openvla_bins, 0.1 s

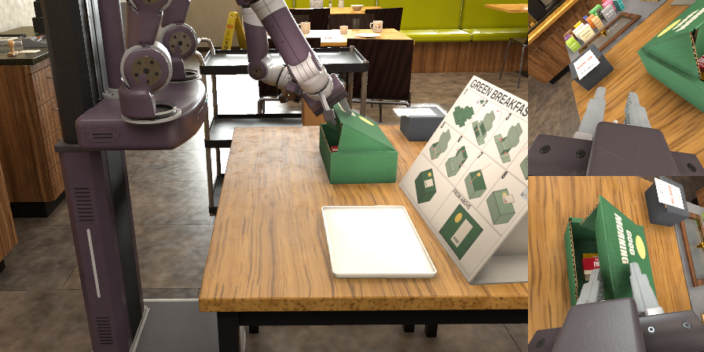R 195 -160 1386, 46 39 79, 81 -54 -21, 37. L 191 -234 1582, 90 41 -12, -42 83 -35, 29. Base. Camera 520, -2 -92 -38

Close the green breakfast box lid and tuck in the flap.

126 131 130 128 129 124 135 142 125 133 154 130 131 78 128 128 128
